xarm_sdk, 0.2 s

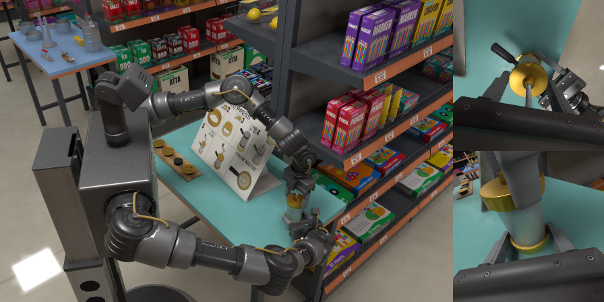R 614 28 839, -9 94 -34, 99 10 0, 67. L 613 34 926, 0 0 -100, 47 -88 0, 68. Base. Camera 181 -906 1929, 15 77 -62, 98 -18 0
right.set_servo_cartesian([614.0, 27.8, 839.4, 179.9, -70.1, 95.9])
right.set_gripper_position(520)
left.set_servo_cartesian([612.6, 33.8, 925.8, 179.9, 0.0, 28.0])
left.set_gripper_position(529)
base.move(0.0, 0.0, 0.0)

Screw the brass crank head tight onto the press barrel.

right.set_servo_cartesian([614.3, 27.7, 840.3, 180.7, -69.7, 95.7])
right.set_gripper_position(698)
left.set_servo_cartesian([613.0, 33.8, 925.6, 179.9, 0.0, 27.5])
left.set_gripper_position(684)
